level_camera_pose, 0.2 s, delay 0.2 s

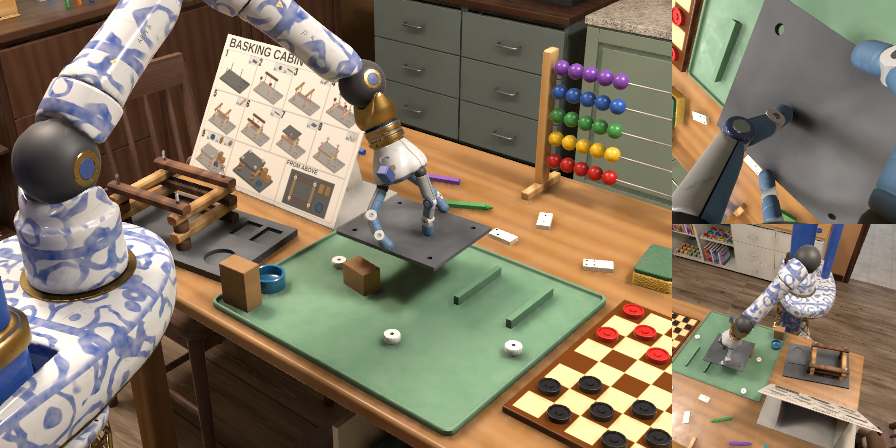R 115 722 1286, 37 87 -31, -65 49 58, 90, tips 0 0 147, 73 18 136, -80 22 136. Base. Camera 840, -2 48 88, 100 4 0
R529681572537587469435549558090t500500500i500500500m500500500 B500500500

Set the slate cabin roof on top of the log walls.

R506676583538588470433548557075t500502499i427495452m581491451
